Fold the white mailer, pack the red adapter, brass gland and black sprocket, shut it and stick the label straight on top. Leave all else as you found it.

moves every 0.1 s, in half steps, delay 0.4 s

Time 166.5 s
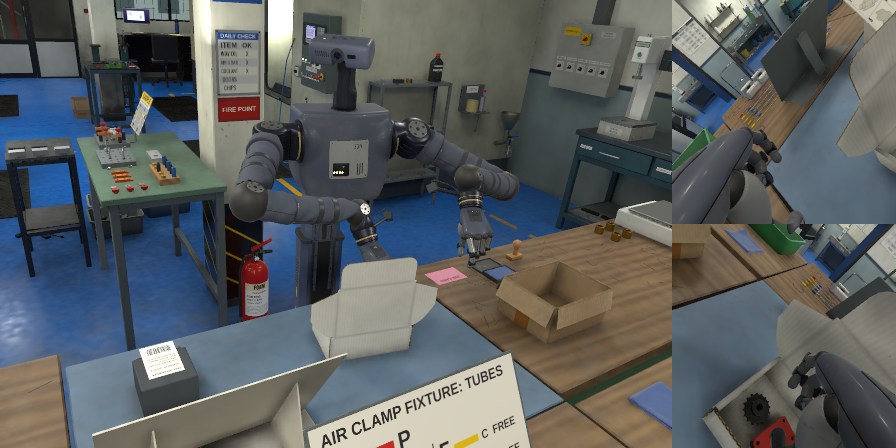C524 R538679547500600500563500422031t515515607i516578608m506544574r490540566l479539560e452612529 L590651544501600492492508599040t515491616i515416616m506457574r490460566l478461559e637628633

B483501482
R507504492 L507506492
hold
L508508488
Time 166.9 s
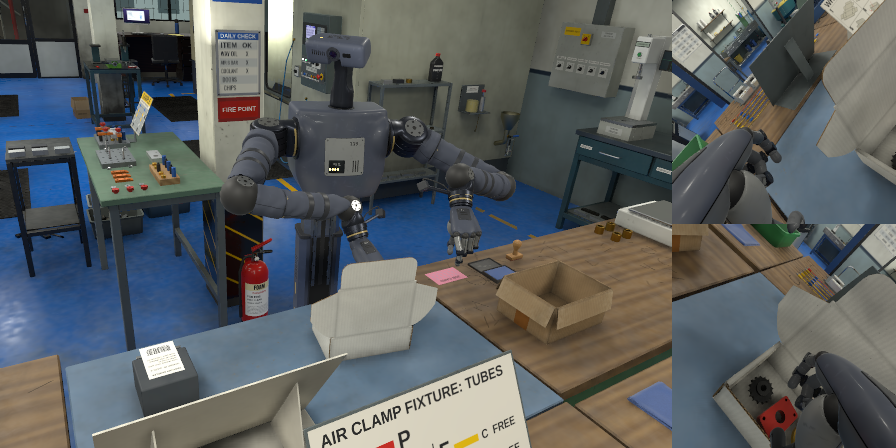C524 R527679557500600500557500418031t515515607i516578608m506544574r490540566l479539560e439612546 L579650550500600492499508600040t515491616i515416616m506457574r490460566l478461559e632628635

hold
hold
hold
hold
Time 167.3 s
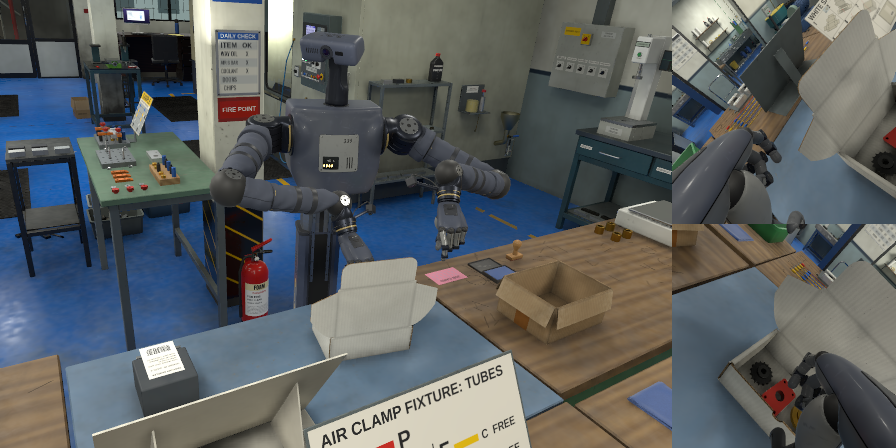C524 R525680557500600501555501417031t515515607i516578608m506544574r490540566l479539560e438612548 L576651550500600492501508600040t515491616i515416616m506456574r490460566l478461559e631628634

hold
Rt500499501i500501501
Rt501497506i500506508m500500508r500500503
Rt504488513i501515515m499505527r500500520l501498510
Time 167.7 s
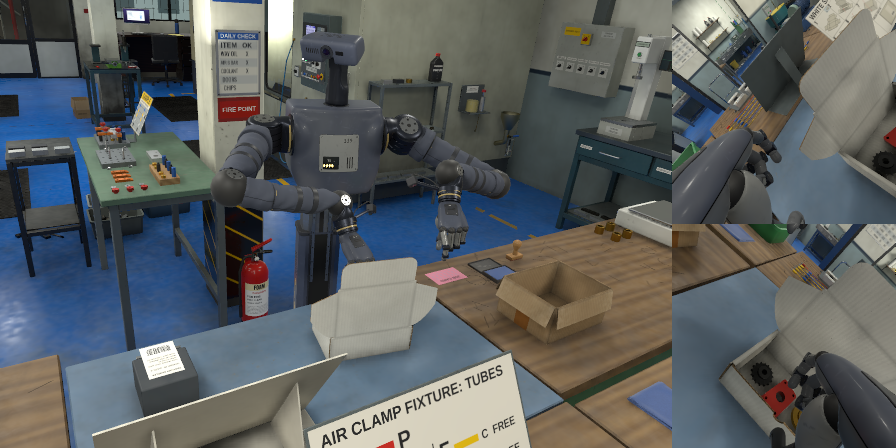C524 R525679559500600500556500417031t515515607i516578608m506544574r490540566l479539560e438612548 L576650551500600491501509600040t515491616i515416616m506457574r490460566l478461559e631628634

Rt501480515i504523514m498538547r498521547l499505533
Rt498478510i504517508m499560542r496553552l495534547
Rt499485503i503506502m501554523r497558535l491562533
Rt499493500i502503500m499528505r500543510l493558510
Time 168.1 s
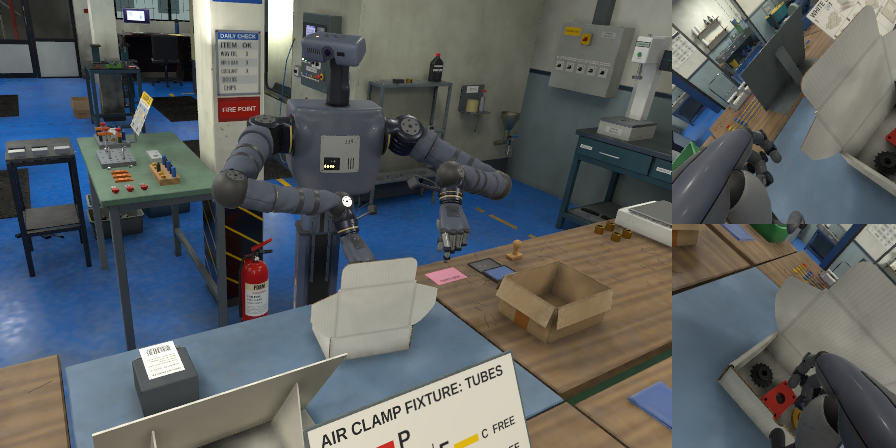C524 R525679558500600500556500417038t517511614i516586617m505543584r490539571l479538562e438612548 L576651551500600492501508600040t515491616i515416616m506457574r490460566l478461559e631628634

Rt499497499m499511499r501522499l498531496
Rr501512498l501511495
Rl501505497
Rt500499500 Li500499501
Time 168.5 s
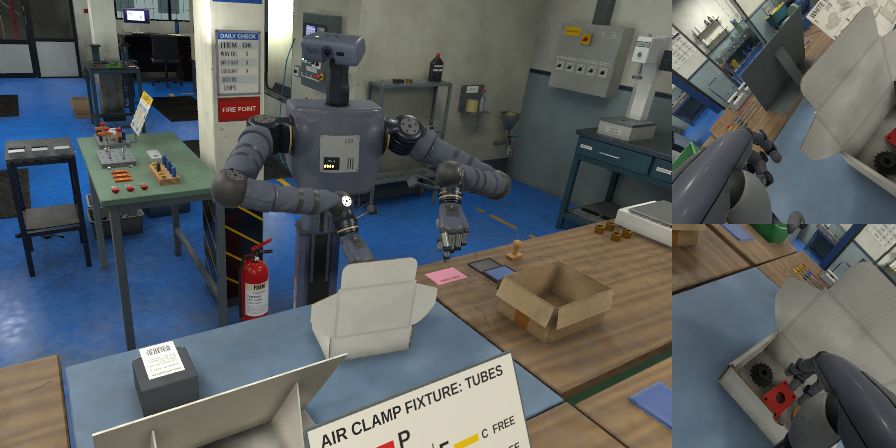C524 R525679558500600500556500417096t516490624i520603625m505600626r487591624l472583610e438612548 L576651551500600492501508600040t515491616i515416616m506456574r490460566l478461559e631628634

Lt501503504i501495505m500500508r500501503l500500501
Lt502510507i502488508m499494527r500502517l502504509
Lt500516508i504483507m498468546r497481546l500495534
Lt498516504i505486503m499446541r496451552l496465548
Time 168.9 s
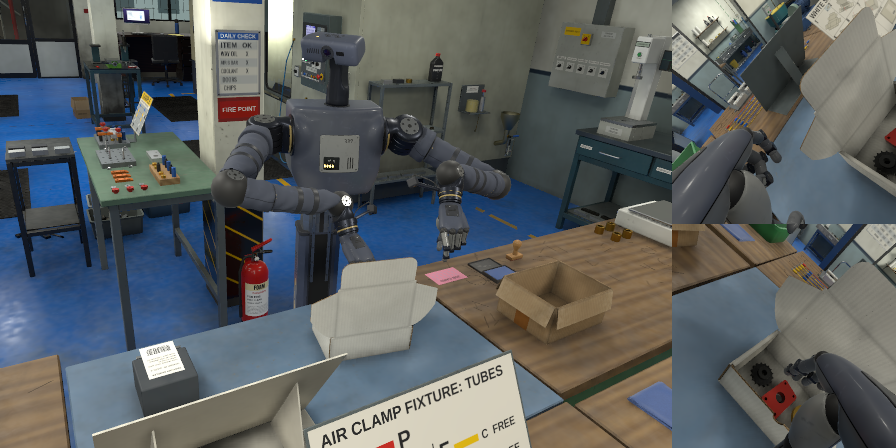C524 R525679558500600500556500417096t515489623i521604625m504606625r488607622l472602603e438612548 L576651551500600492501508600040t515491616i515416616m506457574r490460566l478461559e631628634

Lt500511500i502494500m501450524r496438536l490437534
Lt500506499i502498500m499470505r500451510l492445511
Lm499484499r501477499l498471496
Li501499500r501490498l501489495
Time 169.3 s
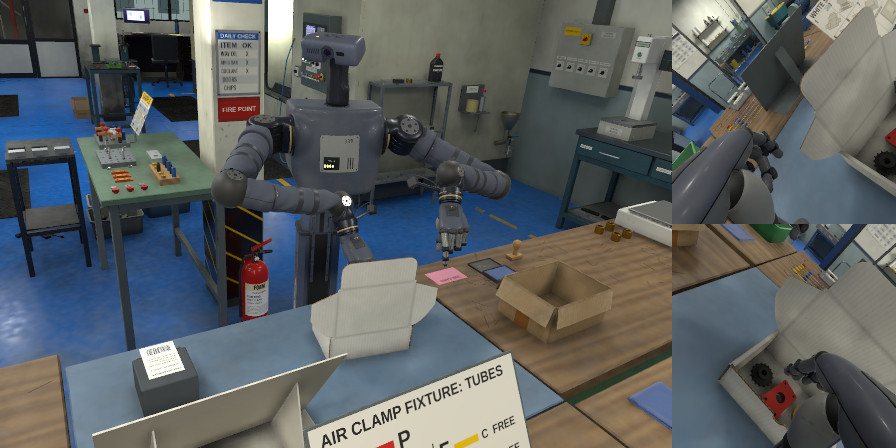C524 R525679558500600500556500417096t515488623i521604625m504606625r488607622l473602604e438612548 L576651551500600492501508600069t516504624i519398624m506442613r489455600l480463582e631628634

Lr500495499
R489486496t500503501i500498501m500499500r500497500l499501500 L500498498t500497501i500501500m500501500r500500499
R469462488496502499500t500511503i500494502m500497501 L499496494500498500500i500502501
R457446482493504497500t500504501i500497501m500495500r500495500l499499501 L498496492500496500500t500494502m500501501r500504500l500501501
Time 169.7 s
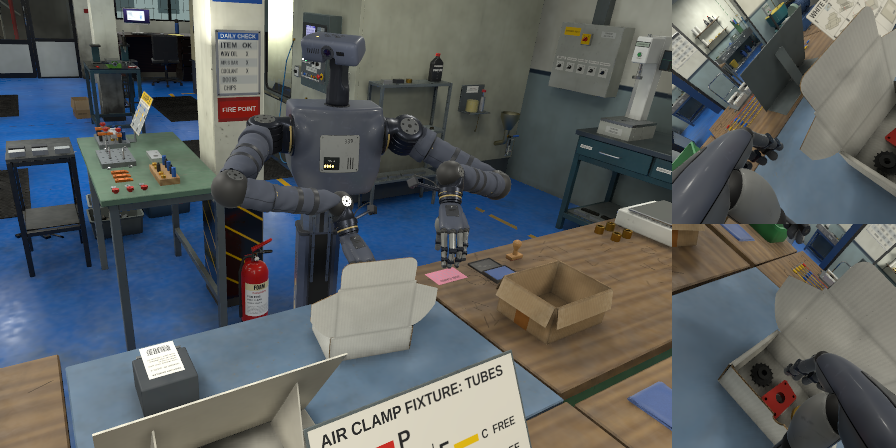C524 R525679558500600500556500417096t515488623i521604625m504606625r488607622l473602604e438612548 L576651551500600492501508600096t515512623i521394624m504397625r487397622l472403606e631628634

R457444481495504497500t500502500i500499500 L496496493500496500500t500487503i500503501m500502501
R461446482495504497500t500506501i500499500m500500499r500496500l500497502e451464508 L496496493500496500500t499496500i500504500m500505500r500505500l500503502
R469448480495504497500t500502500i500501500m500498500e457464509 L500496492500496500500i500504500m500504499l500502501
R475450479495504497500t500504500i500502499m500495500r500496500l500497502e463464510 L502496491500496500500t500501498i500503499m500504499r500505500l500502501
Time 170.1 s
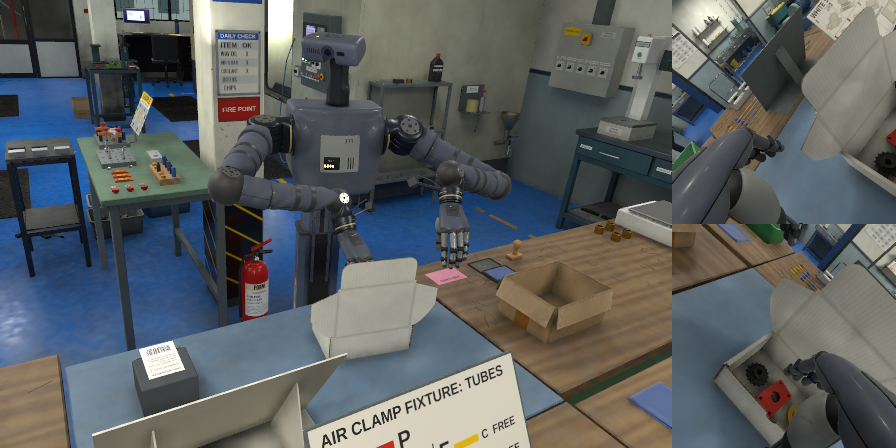C524 R521674556501600498555498416094t515493625i521601626m504605626r488604622l472602603e431608548 L576650550500600492500508600096t515510624i521397625m504396625r487396621l472397603e631629633

R479454478495504497500t500501499m500495500r500496500 L500496492500496500500t500501500i500499500m500501500l500503501
R481456477493504497500t500502500i500495499m500495500r500496500l501497502 L498496492500496500500t500490502i500505501m500504501r500505500l500503502
R484458475493504497500t500503500m500495500r500496500l500498501 L498496492502496500500t500496500i500504500m500504500
R490460473495502497500t500504500i500496498m500495500r500495500l500497501 L498496492502496500500m500505500r500505500l500502501
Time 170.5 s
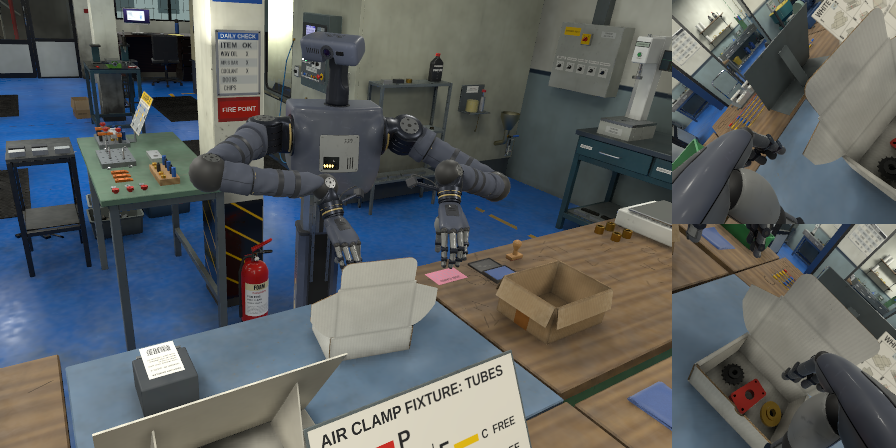C524 R513662552503600494552493415087t515497625i521597627m504601625r488600622l472599605e422601550 L576649548500600492497508600088t515504625i521402626m504400625r487401621l472401605e630629631

R494462473495504497500i500501499m500495500r500495500l500498501 L498496492500496500500t500501499i500502499m500505500
R496462472493504497500t500503500i500497500m500495500r500495500l500498501 L500496492500496500500t500497500i500504500m500505500r500505500l500504502
R498464472493504497500t500504500i500495500m500495500r500496500l500497501 L500496492500496500500t500495500i500505500m500505500
R502468469495504497500i500496500m500495500r499495500l500496501e495482503 L498496492500496500500t500496500i500505500m500505500r500505500l500504501
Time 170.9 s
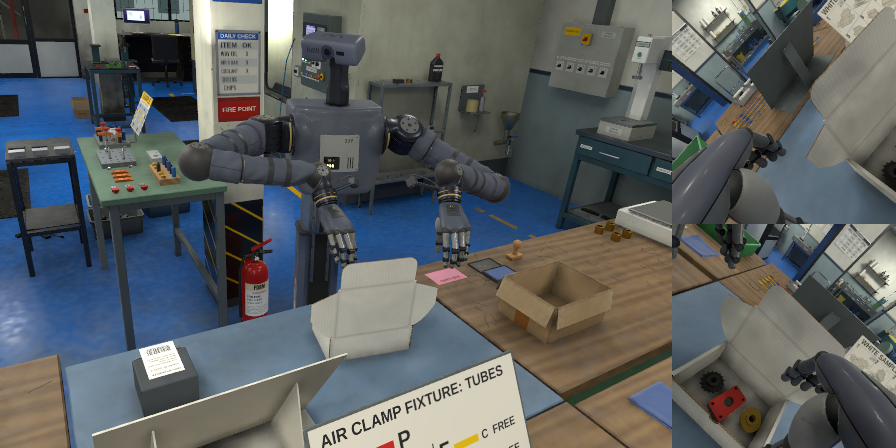C524 R510652547506599490549488414079t515500625i521592626m504594625r488595622l472595607e416596552 L576649546500600492494508600077t515498625i521406626m504405625r487406621l473405607e629629628

R504470469495504497500t500503500i500497500m500496500l500496501e498478502 L498496492500496500500t500497500i500505500m500505500l500503501
R507472466495504497500t500503500i500496500m500495500r500495500l500494500 L498496492500496500500t500496500i500505500m500505500r500505500l500505500
R509474465493502497500t500503500m500496500 L498496492500496500500i500505500m500504500
R511476463493502497500t500503500i500496500m500495500r500495500l500495500 L500496492500496500500t500496500i500505500m500505500r500505500l500504500
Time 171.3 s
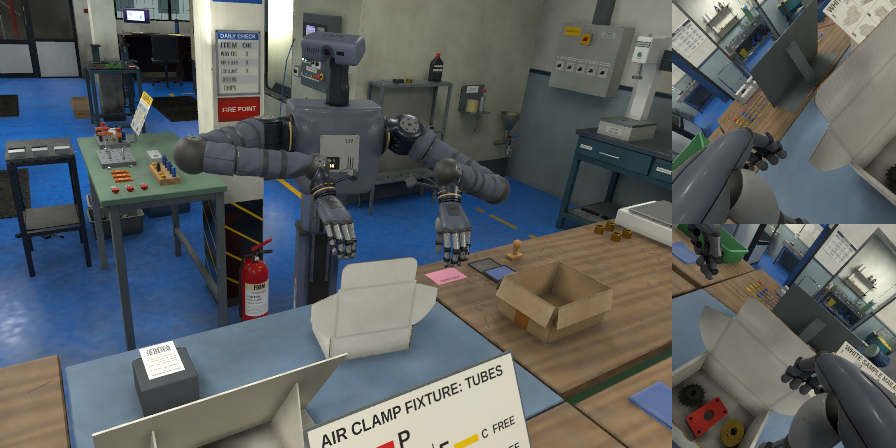C524 R509644540508599486547484413069t515504625i521589626m504588625r488589622l472591608e414592553 L576648545500600493491507599070t515495625i521411625m504411625r487411621l472409609e627630626

R512478463493504497500t500504500i500496500m500496500r500496500 L500496492500496500500t500496500i500504500m500504500l500502500
R514480460495506497500t500509500i500496500m500495500r500495500l500495500 L498494492500496500500t500496500i500505500m500505500r500505500l500505500
R516482458495506497500t500504500i500495500m500496500r500496500 L498494492500496500500t500496500m500504500l500504500
R528484447496510499500t500504500i500495500m500495500r500495500l500495500 L499498494t500496500
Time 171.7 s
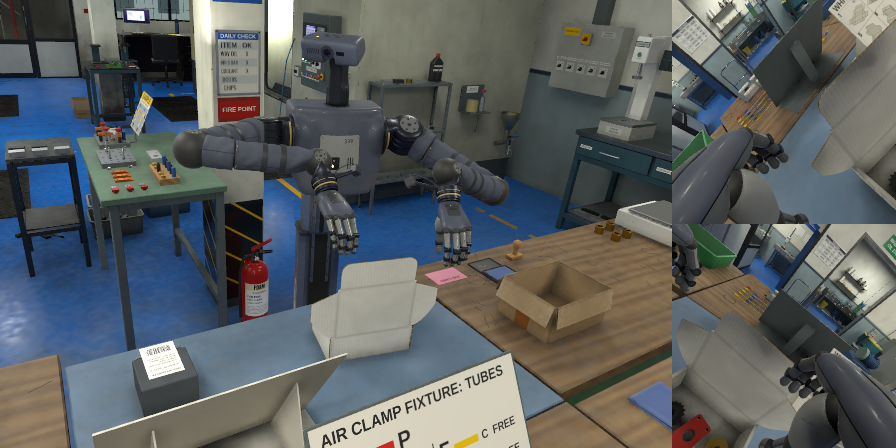C524 R511638531509598481544479413060t515508625i521584626m504582625r488583622l472584609e415590553 L575647543501600493487507599059t515491625i521418625m504417625r488417621l473415609e626630623

R549488430498518498500t500504500i500495500e565490478 L500500498t500498500m500501500
R548492439500516498500i500496500 Lt500491499i500505499m500503499
R526496470500508500500t500502500i500498500 Lt500498500i500501500m499500500
Rt500509498i500494499m500497499 Li500499500
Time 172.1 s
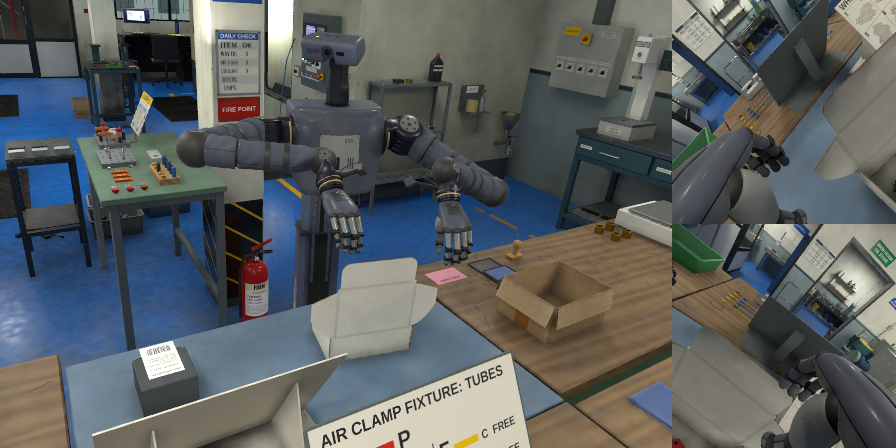C524 R514634523510597477540475412049t516514625i521579626m504577625r488578622l472579609e420589552 L575646541501600493485507599050t515487625i521422625m504422625r488421621l473420609e625630621

Rt499502500i500499500m499500500
hold
Rm500501500
R502502500
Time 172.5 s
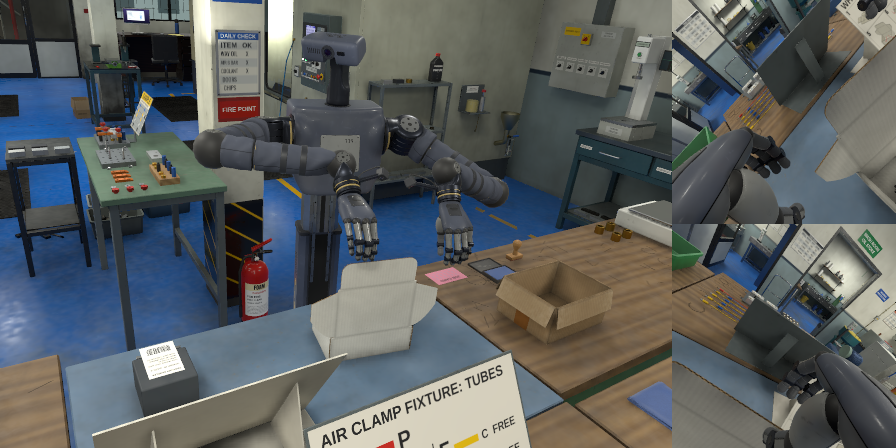C524 R522633513508597477532476408042t516518625i521575626m504575625r488575622l472577609e428588549 L576646541501600493485507599043t515481624i521425625m504423625r488422621l472420609e625630621

R502502500 L504500499
R500502500 L502500500
hold
hold
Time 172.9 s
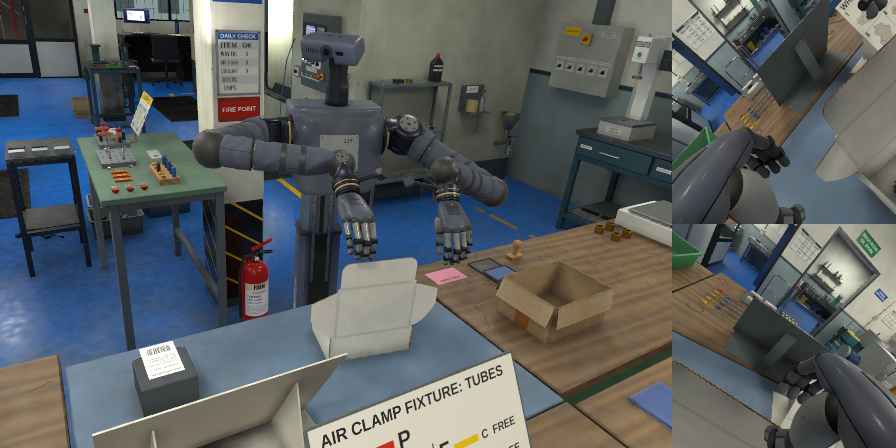C524 R521633513508597476532475409040t515520625i521574626m504574625r488575622l472577609e428588549 L575646541501600493485507599046t515483625i521423625m503422625r488422621l472420609e625630621

hold
R500508500t500502500i500498500m500498501r500497500l500497500
R500518502t501506499i500497499m500499500r500495500l500495500
R498522502t500504500i500496500m500497500r500497500l500496500
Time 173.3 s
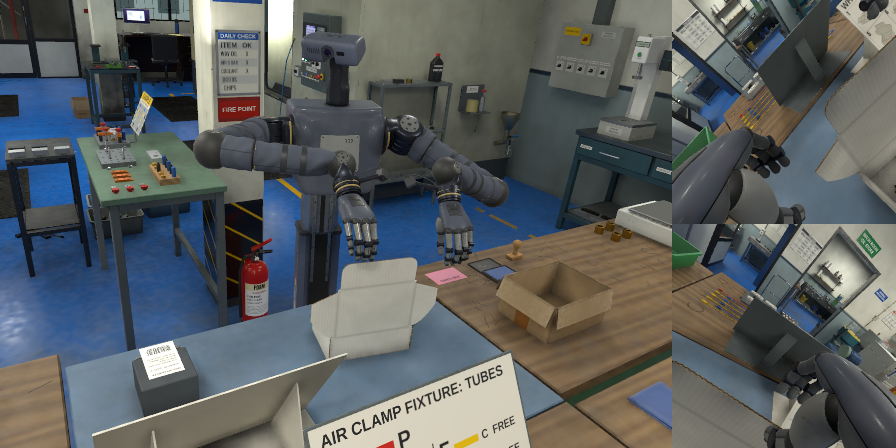C524 R521633513508597476532475409040t515520625i521574626m504574625r488575622l472577609e428588549 L575646541501600493485507599046t515483625i521423625m503422625r488422621l472420609e625630621

R498520502498500500500t500503500i500498500m500499500r500494500l500495500
R498520500t500506499i500497500m500498500r500496500
R498520500t500505500i501495500m500495500r500495500l501495500
R498520502r500496500
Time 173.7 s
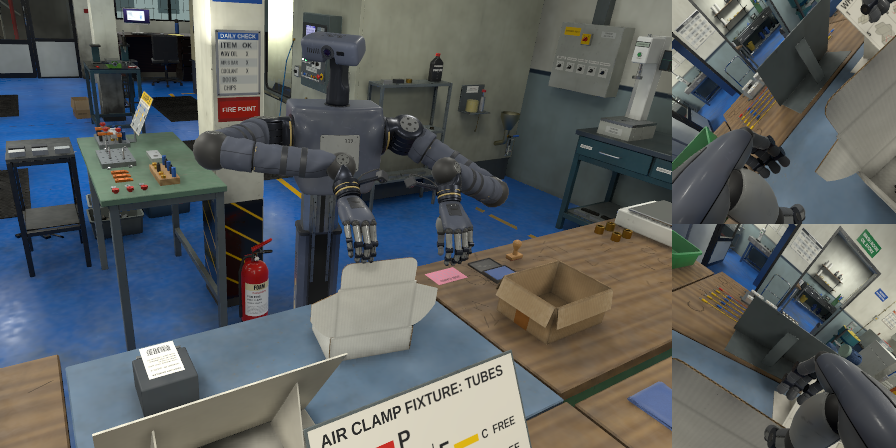C524 R521635513508597476532475409035t515523624i520572625m504573625r488572622l472573609e428590549 L575646541501600493485507599046t515483625i521423625m503422625r488422621l472420609e625630621

R498520502t500503500i500496500m500495500r500495500l500495500
R498520500t500504500i500495500m500495500l500496500
R498520500m500495500
Rt500501500i500499500m500499500
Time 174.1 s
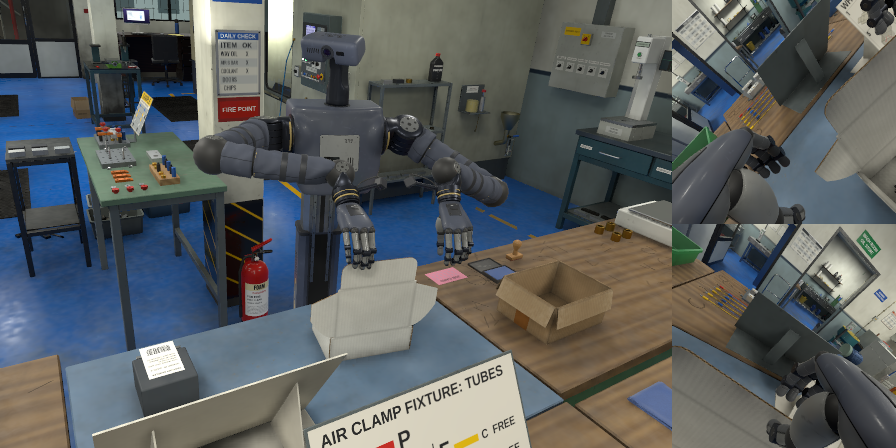C524 R521640513508597476532474409025t515528624i521567625m504569625r488567622l472568609e428593549 L575646541501600493485507599046t515483625i521423625m503422625r488422621l472420609e625630621

R500504500t500506498i500497499m500498499
Rt500502500i500498500m500499500e500496500
Rt500505499i500496500m500498500r500495500l500495500
R500498502t500501501i500497500m500496500
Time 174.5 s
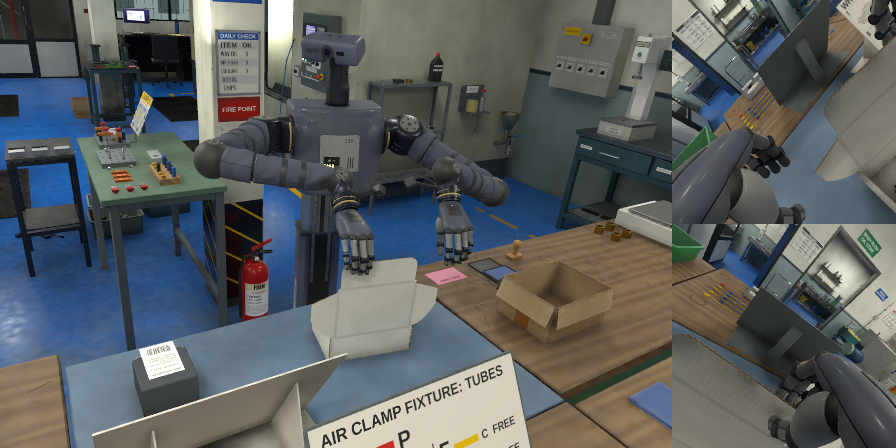C524 R521644514508597476532474409016t515532624i521562625m504563625r488562622l472564609e428595548 L575646541501600493485507599046t515483625i521423625m503422625r488422621l472420609e625630621

Rt500502501i500495500m500496500r500495500l500495500
Rt500502501i500496500m500496500r500494500l500495500
Rt500504500i500496500m500496500r500495500l500495500
Rt500505500i500495500m500496500r500495500l500495500
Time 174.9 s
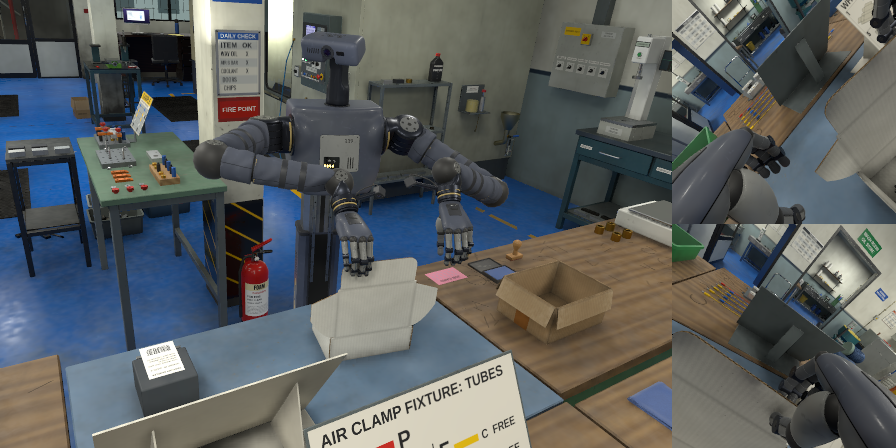C524 R521644514508597476532474409010t515536624i521559625m504562625r488560622l472561609e428594548 L575646541501600493485507599046t515483625i521423625m503422625r488422621l472420609e625630621

Rt499500500i500495500m500496500r500499500l501500500
Rm500496500
Rt500505498i500499499m500501500r500498499l501499500
Rt501512497i499497498m500500499l500499500
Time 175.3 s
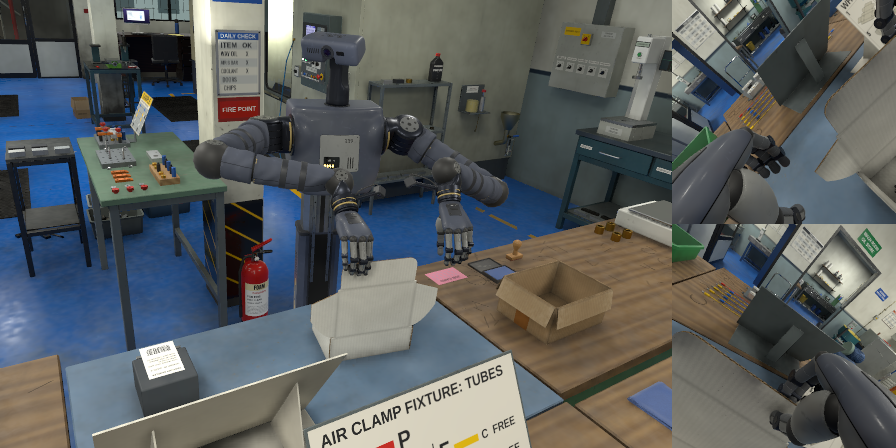C524 R521644514508597476532474409003t515537625i521554625m504556625r487554622l472556609e428594548 L575646541501600493485507599046t515483625i521423625m503422625r488422621l472420609e625630621

Rt501517495i499494498m500499499
Rt502518494i499492497m500497499r501497499l500498499
Rl501497499
Rt502516494i499491496r501496498
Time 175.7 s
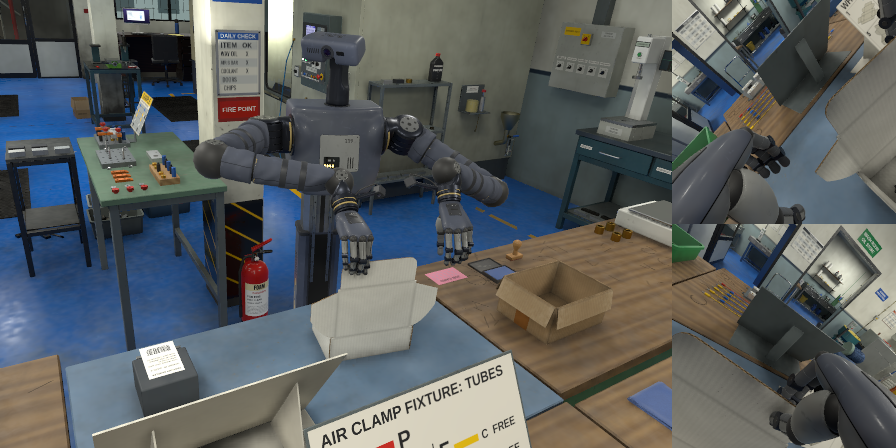C524 R521644514508597476532474409001t515537625i521552626m504554625r487553622l473556610e428594548 L575646541501600493485507599046t515483625i521423625m503422625r488422621l472420609e625630621

R497502505493502497500
R495502513480502492500
R490506522469500490500i500492497
R489508527467500489500e492524502
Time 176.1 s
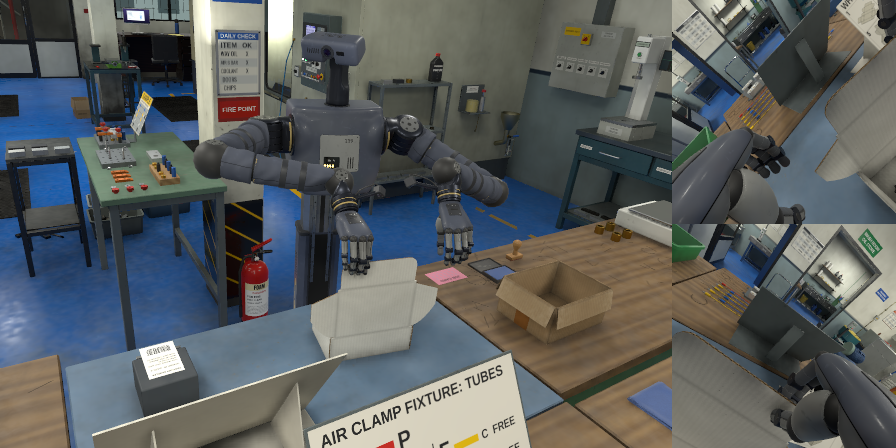C524 R521644514508597476532474409000t515539625i521552625m504553625r488553622l472555609e428594549 L575646541501600493485507599046t515483625i521423625m503422625r488422621l472420609e625630621

R491512526467502489500
R491516524467502489500
R492522522469500488500
R492526520469500488500
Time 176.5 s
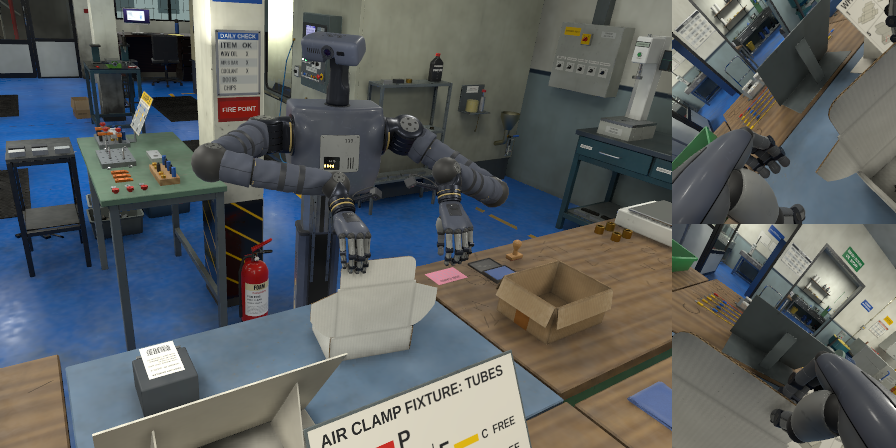C524 R520644517513591461531458414000t515539625i521552625m504553625r488553622l472556610e426598549 L575646541501600493485507599046t515483625i521423625m503422625r488422621l472420609e625630621

R492532520469502488500e511548502 L483502485502494500500i500501500m501501500r500501500l500501500
R494538518469502488500t501515495e517548503 L452506459504486501500
R494544511469500488500e519550504 L430508441506480501500t500497500r500502500l500501500
R496548509471500488500e522554506 L420512441508478500500t500492499i500503500m500502500
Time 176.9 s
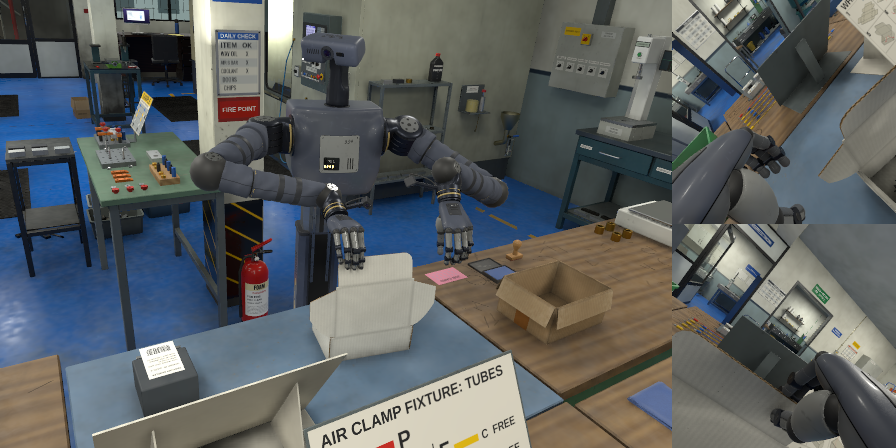C524 R518645521521577440526436427000t515539625i521553626m504553625r488554622l472557610e425606550 L575646541501600493485507599046t515483625i521423625m503422625r488422621l472420609e625630621

R497552507471500488500t501512496i499489496m500496498l501497499e519564510 L418516452506482501500t500498500i500501500m500501500l500501500
R497554505469500488500l500499500e514574517 L415518465502490502500t500501500
R497544505476500491500t501507498i499494498m500498499r500498499l500501500e508562519 L421524476500496500500t500502500i500501500m500501500r500502500l500502500
R498528502489500496500t500501500i499500500m500500501r500501500 L437534485t500501500
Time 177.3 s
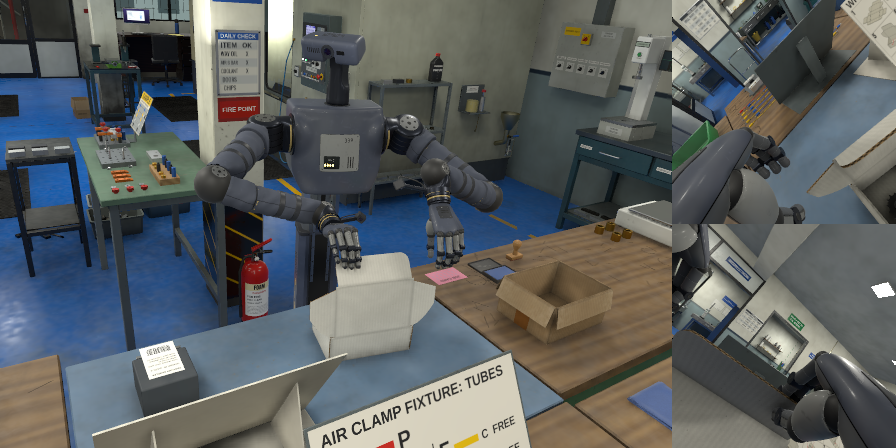C524 R517650525527558423520419445000t515541624i522554626m504554625r487554622l473555609e428616550 L564647533501600496474504596044t515482625i521423625m504423625r488423621l472421609e612632604

R498516502t500500499i500501500m500501500r500502500l500502500 L461534490
R496512509t500498499i500501499m500502499r500502500l500503500e493516508 L484520493
R481508527t500502499i500499499m500499499r500500499l500501500e472530520 L495518497t502498500r500502500l500503500
R454508553t500501499i500500499m500500499r500501500l500502500e441546539 L498532500t503491499i500503500m500502500
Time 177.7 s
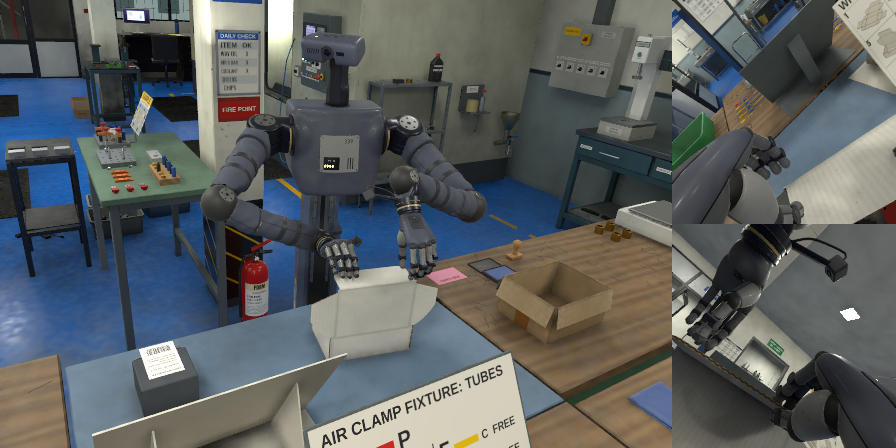C524 R516657526531539413513408463001t515539625i522555626m504555625r487554622l473554609e430627553 L547651526501600498467502594041t515480624i521425625m504425625r488425621l472422609e599634594

R438502546508500500500t500494499i500508499m500508500r500509500l499510500e423530543 L498540500t503486498i500505499m500503499r500504500l500505500
R439498513518498500500t500491499i500511499m500510500r500509500l500509500e424492528 L500538498t503484497i500506499m500503499
R447492483528496498500t500493500i499507500m500506500l500508500e426460518 L503530493t503490499m500503500r500504500l500504500
R451490470535496499500t500495500i499505500m500504500r500505500l500506500e424442516 L506526491t502499500i500501500m500501500
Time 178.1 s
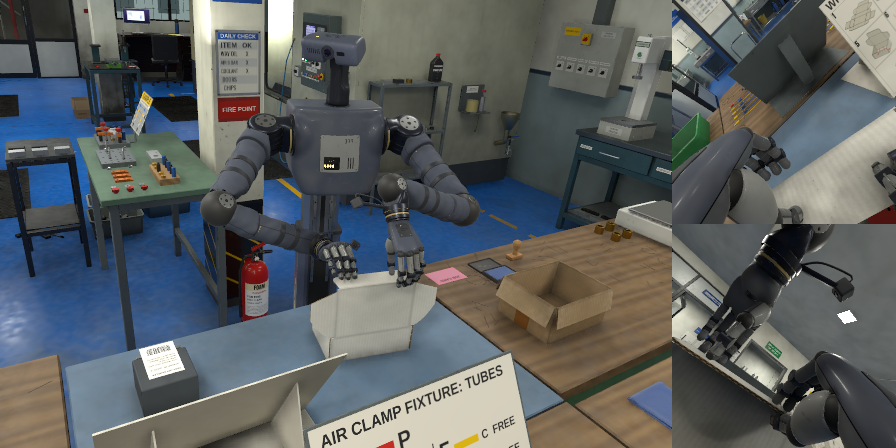C524 R514659531530540413513408463007t515534625i522556626m504557625r487556622l473556609e424633558 L543656525500600499467501595043t512483624i521426625m504425625r488426621l472425609e597636594

R450488468536496498500r500504500l499505500e425436522 L505520493t502502501
R448488468536498498500e426436528 L503516495i500499500
R450486468536498498500t500498500m500501500e431436533 L503514495
R456486466536496498500 L505512495t501499500
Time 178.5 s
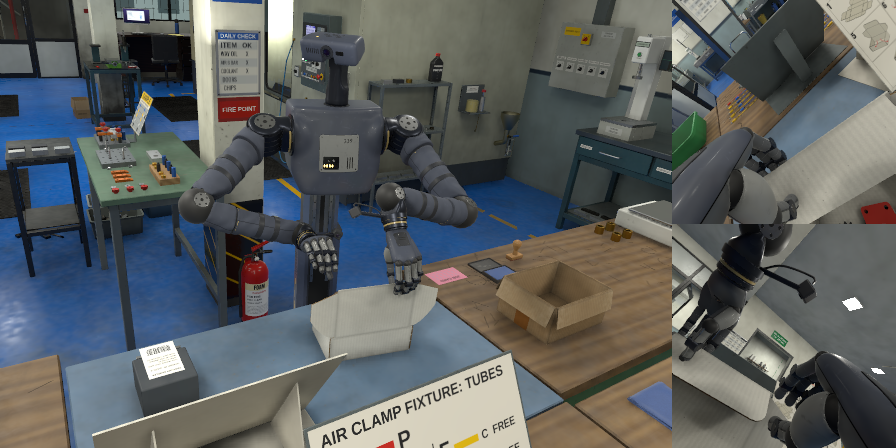C524 R501659533532553421514415449022t515529624i521566625m504565625r487564622l473566609e407626563 L543662525501600498467502595024t514469622i521431624m504429625r488431621l472429609e597639596

R466490466536496498500m500501500l500501500 L505512493
R474494465536494496500 L507510492t501497500i500502500m500501500r500503500l500502500
R481496459536494494500i500501500r500501500 L505508495
R486498452536494494500
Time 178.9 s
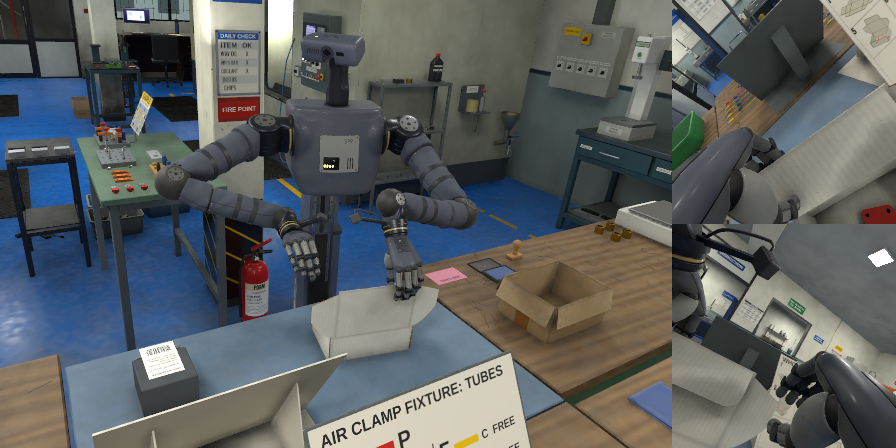C524 R490657527534572439514432428026t515527624i521567625m504567625r487568622l473570609e392613570 L543665524501600498467502595028t515473623i521430624m504429625r488431621l472430609e597639596

R493498448533492493500t500499500m500501500 Lm500501500r500501500
R499498447533492493500e508462488 Lt500497500i500501500m500502500l500501500
R506500452535494493500r500501500l500501500
R514504458535494493500 Li500501500
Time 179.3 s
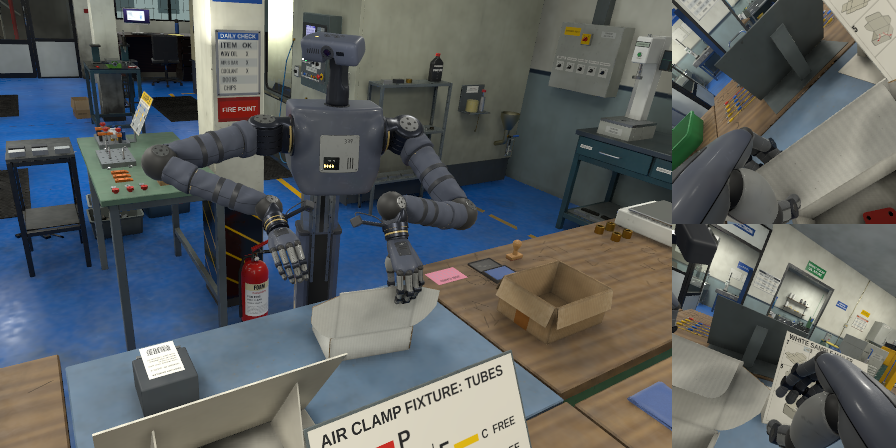C524 R485656519538584462516454413027t515526624i521568625m504568625r487568622l473571609e386604574 L544666523501600498467502595026t515472623i521432624m504430625r488433621l472432609e597640596

R524512466535492493500i500501500 Lt500497499i500502500m500501500l501502500
R532518469535492493500 L502500502
R528514476527496494500 L501498504t500496499m500501500
R514504489 L501496504t501495499i500502500
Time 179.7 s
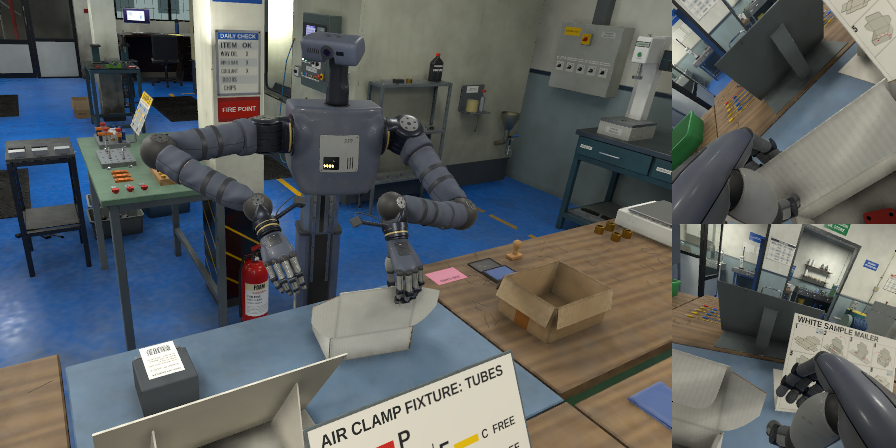C524 R486656510545588487519477405029t515525624i521568625m504569625r487569622l473571609e389596570 L544666523501600498468502595024t515471623i521433624m504432624r488433621l472432609e597640596

R502500500504500499500 L499492506t501493499m500501500
L500488508t500492499i500503500m500502500r500501500l500501500
L499484506t500497499i500502499m500501500
L499484504t500502500i500500499m500499500r500501500l500499500
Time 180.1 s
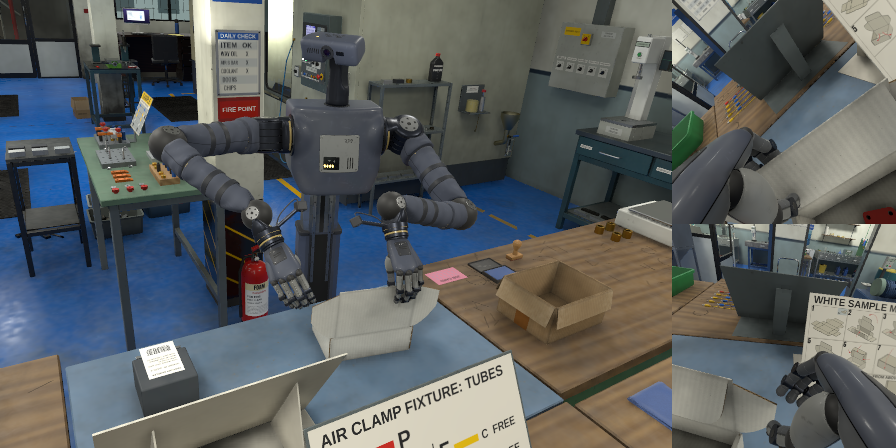C524 R491659504549587508523497403029t515525624i521569625m504569625r487570622l473572609e397591564 L544666523500600498468502595023t515471623i521434625m504433624r488433621l473433609e597640596

L499482504m500499500r500499500
L497476507t500502500i500498500m500498500r500498500l500498500
L497472507t500499500i500500501r500499500l500499500
L497468507500500502500t500500499i500498501m500498500r500498500l500498500
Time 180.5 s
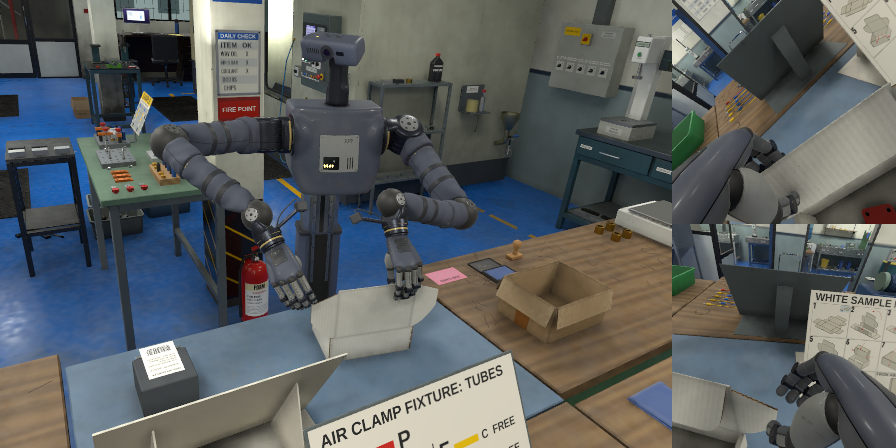C524 R491659505550586509523497403029t515525624i521569625m504569625r487570622l473572609e397590564 L544664524500600498468502595021t515470623i521434625m504433625r488433622l473433610e597639596

L518464508498500509500i500498500m500498500r500498499l500498500
L552462512494500520500t500500499e555494537
L577474516490498529500i500500499m500500499r500500499l500500499e575504566
L584492519486494532500t500501501m500501500r500499500l500496500
